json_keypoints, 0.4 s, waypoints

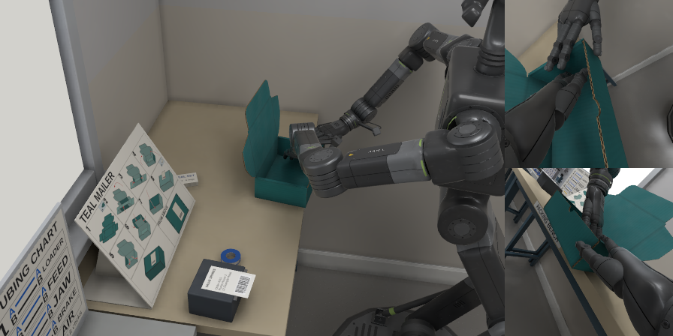R 401 -312 822, 39 33 -86, 52 69 50, 52, tips 69 88 87, 31 149 89, 4 160 94, -14 111 120, -32 102 103. L 424 -155 836, -4 15 -99, -25 96 15, 30, tips 55 -104 74, 27 -141 100, 8 -157 95, -18 -145 97, -40 -123 85. Base. Camera 172 1255 1901, 23 -78 -59, -96 -29 1
{"right": {"points": [355.1, -352.0, 925.7, 382.6, -337.0, 804.5, 420.2, -287.7, 840.2], "thumb": [69.2, 87.7, 86.8], "index": [31.4, 148.7, 89.3], "middle": [3.6, 159.7, 93.9], "ring": [-14.5, 110.6, 120.5], "little": [-32.3, 102.1, 103.4]}, "left": {"points": [428.6, -172.6, 954.2, 417.9, -130.9, 839.5, 430.4, -178.5, 831.8], "thumb": [55.2, -104.3, 74.1], "index": [26.7, -140.8, 100.4], "middle": [7.7, -157.3, 95.5], "ring": [-17.9, -144.8, 97.1], "little": [-40.0, -122.6, 84.9]}, "base": [0.0, 0.0, 0.000]}

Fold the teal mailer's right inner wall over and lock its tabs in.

{"right": {"points": [356.1, -351.7, 925.0, 384.6, -335.2, 804.7, 420.3, -288.6, 838.7], "thumb": [68.8, 87.8, 86.9], "index": [33.9, 143.8, 95.4], "middle": [6.2, 157.7, 97.4], "ring": [-4.3, 127.5, 111.9], "little": [-32.5, 102.9, 103.0]}, "left": {"points": [429.5, -172.1, 953.3, 418.6, -129.4, 838.6, 431.7, -179.4, 830.7], "thumb": [55.0, -104.2, 74.1], "index": [26.7, -143.4, 96.7], "middle": [6.8, -161.6, 90.7], "ring": [-18.0, -144.5, 97.3]}, "base": [0.0, 0.1, 0.000]}
